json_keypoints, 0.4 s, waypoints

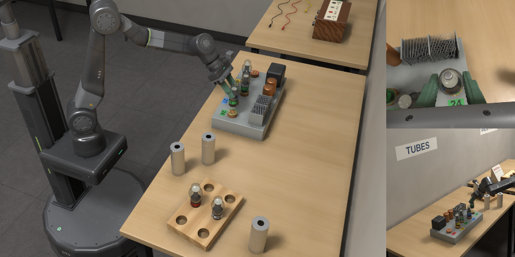R 619 255 173, 63 -5 -78, -8 -100 0, 37. Base. Camera 939 -892 1029, -30 69 -66, 92 39 -1
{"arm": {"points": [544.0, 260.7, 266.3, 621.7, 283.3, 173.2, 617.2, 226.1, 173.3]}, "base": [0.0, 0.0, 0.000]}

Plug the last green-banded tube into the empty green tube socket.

{"arm": {"points": [544.4, 261.2, 261.2, 621.7, 278.5, 168.0, 617.7, 230.9, 168.1]}, "base": [0.1, -0.1, 0.000]}
